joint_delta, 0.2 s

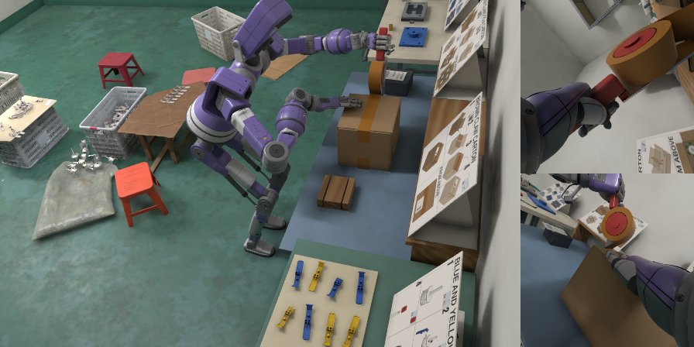R joints 95 40 -75 140 21 -79 66, 456 6 149, 33 18 -93, 82 44 37, 30, tips 55 104 74, 27 143 97, 4 154 102, -18 145 97. L joints 73 59 -29 102 -13 16 18, 647 232 364, 99 -13 9, 16 88 -45, 0, tips 47 -73 96, 19 -34 104, 6 -33 72, -9 -28 73. Torso joints 338. Base. Camera 845 -1533 1326, -34 66 -67, 93 34 -14

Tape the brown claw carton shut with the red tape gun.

R503498499493520499495485t500500500i501498502m501492509r501499502 L434482585453540561488500t498486485i500502498m500498497r500501497 B500500500
